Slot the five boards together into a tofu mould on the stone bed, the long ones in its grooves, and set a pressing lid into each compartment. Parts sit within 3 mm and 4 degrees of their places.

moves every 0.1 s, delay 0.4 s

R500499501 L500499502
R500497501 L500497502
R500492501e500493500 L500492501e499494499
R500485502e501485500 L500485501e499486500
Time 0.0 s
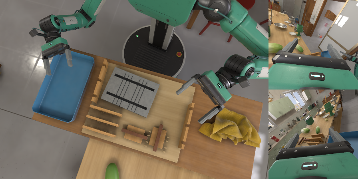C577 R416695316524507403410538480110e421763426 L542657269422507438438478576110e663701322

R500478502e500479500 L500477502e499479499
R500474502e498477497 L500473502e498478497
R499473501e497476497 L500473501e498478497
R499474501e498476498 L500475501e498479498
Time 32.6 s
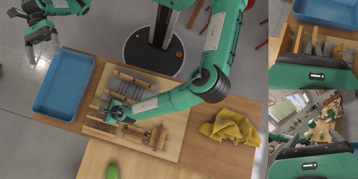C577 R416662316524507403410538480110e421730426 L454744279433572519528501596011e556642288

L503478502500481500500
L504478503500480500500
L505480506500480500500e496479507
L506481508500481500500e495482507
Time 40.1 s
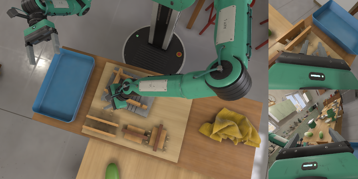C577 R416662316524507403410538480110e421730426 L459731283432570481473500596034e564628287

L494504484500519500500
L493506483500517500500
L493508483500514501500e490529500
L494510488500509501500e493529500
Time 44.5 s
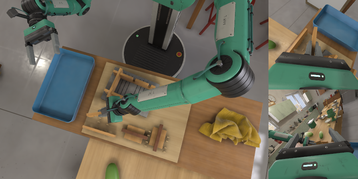C577 R416662316524507403410538480110e421730426 L457725272429569488483500599011e562621290

L520493517500481499500e510506495
L521493517500481500500e512513492
L521494517500481501500e513520490
L521494517500480501500e513525489
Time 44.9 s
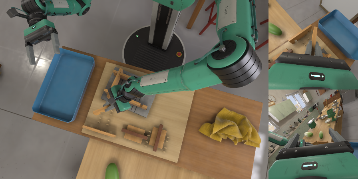C577 R416662316524507403410538480110e421730426 L464720278435569468456500590011e560611293

L520495517500480500500e511529489
L521495517500481500500e503525493
L522496518500481500500e495516497
L523500520499483500500e488511500
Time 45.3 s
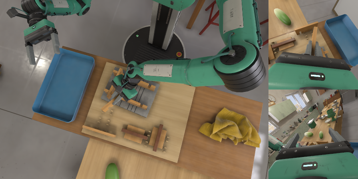C577 R416662316524507403410538480110e421730426 L473718285447569452433500574011e565615290

L523508523499486500500
L518512518500491500500
L510513509
L504511502500499500500
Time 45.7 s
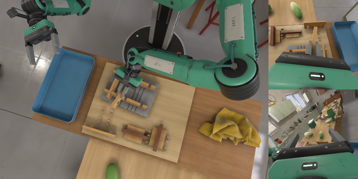C577 R416662316524507403410538480110e421730426 L481716292462570439415500552011e567624287

L501506500
L501502500
hold
L501499501
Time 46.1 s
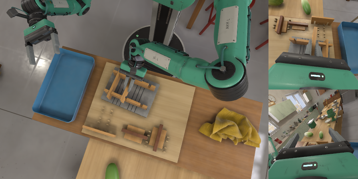C577 R416662316524507403410538480110e421730426 L488721299471569434408500540011e563630287

hold
hold
hold
L501501501
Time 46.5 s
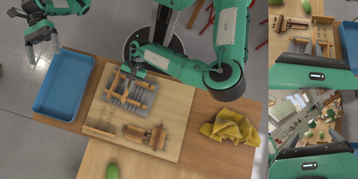C577 R416662316524507403410538480110e421730426 L488723299471569434408500540011e563631287

L501504501
L501506501
L501508501
L501511501
L501514500
L502515500
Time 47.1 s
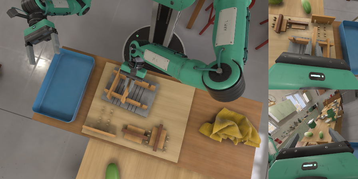C577 R416662316524507403410538480110e421730426 L488724299471569434408500540011e562632287

L502514500
L501512501
L501510501
L501512501e503516498
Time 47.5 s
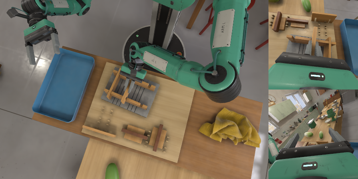C577 R416662316524507403410538480110e421730426 L488728299471569434408500540011e561636287

L501514501e507524497
L501516501e506523498
L501514500
L501511501
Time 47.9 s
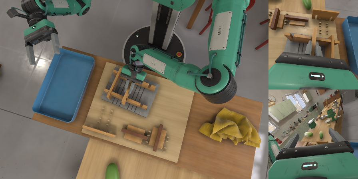C577 R416662316524507403410538480110e421730426 L488734299471569434408500540011e560640287

L500507501
L501504501
L501501501
hold
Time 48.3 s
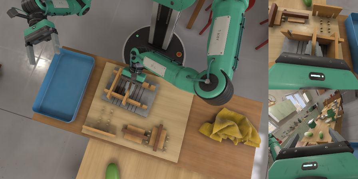C577 R416662316524507403410538480110e421730426 L488740299471569434408500540011e561648286

hold
L501500501500500500523
hold
hold
hold
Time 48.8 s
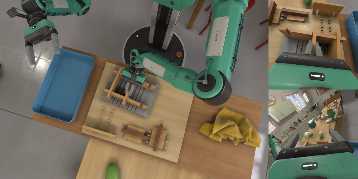C577 R416662316524507403410538480110e421730426 L488742299471569434408500540011e561650286

hold
hold
L502489503
L502479504
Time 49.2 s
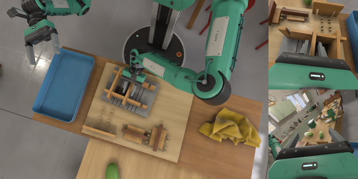C577 R416662316524507403410538480110e421730426 L488743299471569434408500540034e561650286

L496472497500504500500
L489471487500509500500
L484479481500514500500
L482490478500518500500
L482498479500520500500e523497496
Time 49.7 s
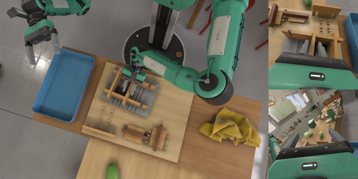C577 R416662316524507403410538480110e421730426 L488737300471569434408500540034e561648286

L483499479500520501500e525503496
L484501481500519501500e520502497
L484501481500520500500e517503498
L483501481500520500500e516505498
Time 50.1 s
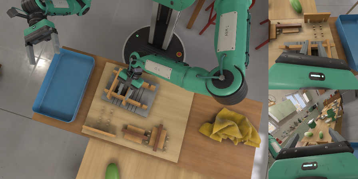C577 R416662316524507403410538480110e421730426 L481731292458569442419500559034e567638285

L484502482500520500500
L484502482500520501500
L484501481500520501500
L485502482500519500500
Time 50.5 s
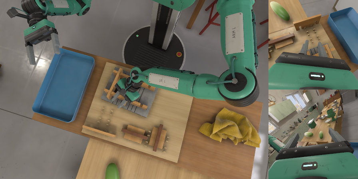C577 R416662316524507403410538480110e421730426 L474731283444570456439501579034e576639284

L485502483500519500500
L485502483500519500500
L486503482500519500500
L486502482500520500500
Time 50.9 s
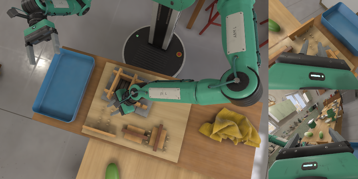C577 R416662316524507403410538480110e421730426 L467733275433569474464501593034e577637284

L486502482500520500500
L485502483500519500500e473516504
L485504482500519500500e478528503
L485505480500517500500e481538503
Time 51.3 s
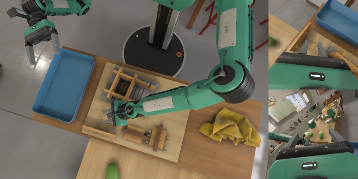C577 R416662316524507403410538480110e421730426 L460734267429570493491501600034e567632286

L484506479500514500500e478542505
Re500500498 L487506483500508500500e481536506
L492505490e488527505
L497502496
